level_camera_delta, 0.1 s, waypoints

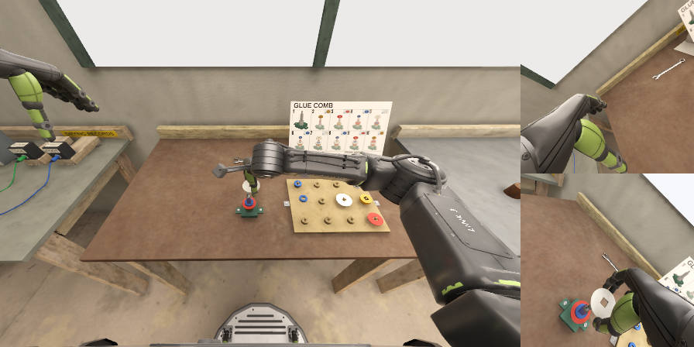R -28 434 371, -1 100 1, -25 -2 97, 54, tips 15 11 125, 24 80 126, 6 80 125, -10 41 61, -22 40 55. L -389 181 330, 0 100 0, 0 0 -100, 96, tips 15 12 123, 21 -106 124, 4 -106 125, -13 -107 122, -28 -104 102. Base. Head 0 46. Camera 561, 0 72 69, 100 0 0

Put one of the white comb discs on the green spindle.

R490513484499500499486t500505500i500498500m500498500r500500499l501501501 L500500500500500500500 B500501500 E503499
